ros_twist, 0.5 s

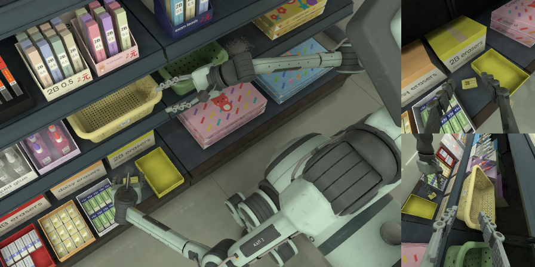R 565 237 414, 50 64 -58, 76 -1 65, 52. L 553 413 107, 62 -34 -71, -48 -88 0, 65. Camera 32 557 1271, 39 -33 -86, -59 -80 4

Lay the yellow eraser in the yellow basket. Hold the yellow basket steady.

right_twist: {linear: {x: 0.010, y: 0.011, z: -0.010}, angular: {x: 0.00, y: 0.00, z: 0.00}}
right_gripper: {position: 0.052}
left_twist: {linear: {x: 0.008, y: -0.003, z: -0.027}, angular: {x: 0.00, y: 0.00, z: 0.00}}
left_gripper: {position: 0.065}
